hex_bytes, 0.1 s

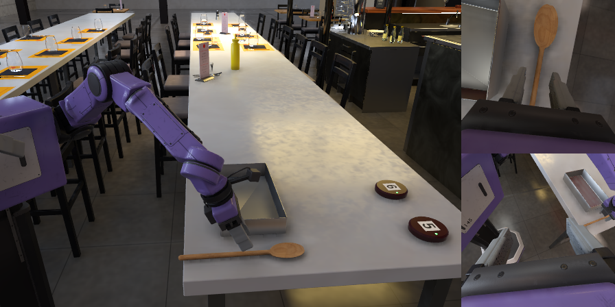R -427 292 616, 31 60 74, 95 -26 -19, 94. L 33 547 701, 43 90 4, 10 0 -100, 42. Camera 601, 0 43 90, 100 0 0

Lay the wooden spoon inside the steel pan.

80080080080080080000080180286A8008008008CC
